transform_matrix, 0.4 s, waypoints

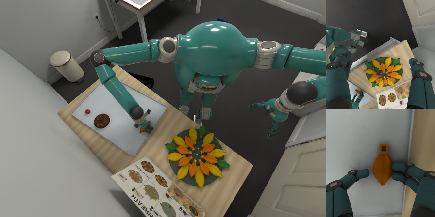R 371 -358 789, 0 -1 -100, 46 89 -1, 45, tips 0 -31 130, 12 31 131, -12 30 130. L 359 223 1059, 0 1 -100, 93 36 0, 126, tips 0 75 145, 12 -74 147, -12 -74 147. Base. Camera 651 -150 1711, -42 -10 -90, -13 99 -5
right matrix: -0.890 0.456 0.000 0.371 0.456 0.890 -0.006 -0.358 -0.002 -0.005 -1.000 0.789; gripper: 0.045; thumb: 0.000 -0.031 0.130; index: 0.012 0.031 0.131; middle: -0.012 0.030 0.130
left matrix: -0.365 0.931 -0.004 0.359 0.931 0.365 0.009 0.223 0.010 0.000 -1.000 1.059; gripper: 0.126; thumb: 0.000 0.075 0.145; index: 0.012 -0.074 0.147; middle: -0.012 -0.074 0.147
base: 0.000 0.000 0.000

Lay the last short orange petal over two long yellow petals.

right matrix: -0.867 0.499 -0.001 0.374 0.499 0.867 -0.006 -0.353 -0.002 -0.005 -1.000 0.790; gripper: 0.046; thumb: 0.000 -0.032 0.130
